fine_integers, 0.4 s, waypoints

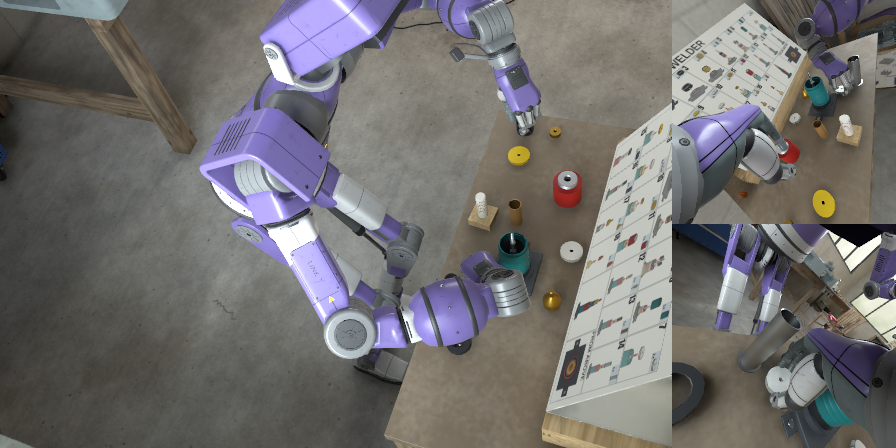R 378 -115 18, -1 14 -99, -74 67 10, 36, tips 15 20 124, 24 72 126, 6 72 125, -10 40 62. L 383 187 183, 0 1 -100, -71 70 1, 13, tips 15 -27 124, 15 -67 126, 7 -43 74, -10 -40 66. Base. Camera 709 -817 1527, -38 42 -82, 91 35 -23
37769,-11464,1819,-12427,28270,2047,3650,1532,2049,12432,2366,7237,12570,612,7161,12492,-1003,4031,6189,38265,18675,18255,-12103,28986,108,1339,1509,-2687,12430,1511,-6711,12571,667,-4342,7361,-998,-4042,6595,0,0,0

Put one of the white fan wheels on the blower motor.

37769,-11458,2270,-12429,28268,2048,2183,1555,3294,12233,2268,6505,12427,612,6655,12381,-1002,4131,5741,38256,18657,18276,-12104,28986,108,1355,1438,-2617,12437,1503,-6682,12568,661,-4347,7353,-997,-4010,6552,-10,17,0
